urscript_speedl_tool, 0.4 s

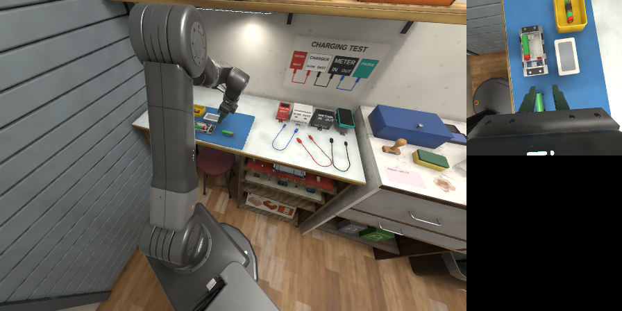R -60 511 636, -36 92 14, 36 0 93, 33. Base. Camera 602, 0 79 61, 100 0 0

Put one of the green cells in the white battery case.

speedl(in_tool([-0.124, -0.048, -0.018, -0.01, 0.00, 0.01]), a=5)
rq_move(179)
set_base([0.000, 0.000, 0.000])
